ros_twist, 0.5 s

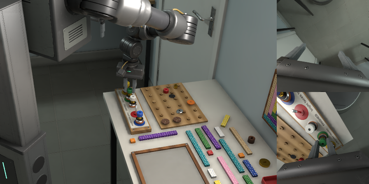R 405 -174 76, 0 0 -100, -30 95 0, 25. L 633 173 171, 0 0 -100, 0 100 0, 110. Camera -801 -832 1010, 73 37 -57, 48 -88 3

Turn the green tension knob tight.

right_twist: {linear: {x: -0.001, y: 0.000, z: 0.000}, angular: {x: 0.00, y: 0.00, z: 0.33}}
right_gripper: {position: 0.040}
left_twist: {linear: {x: 0.000, y: 0.000, z: 0.000}, angular: {x: 0.00, y: 0.00, z: 0.00}}
left_gripper: {position: 0.110}
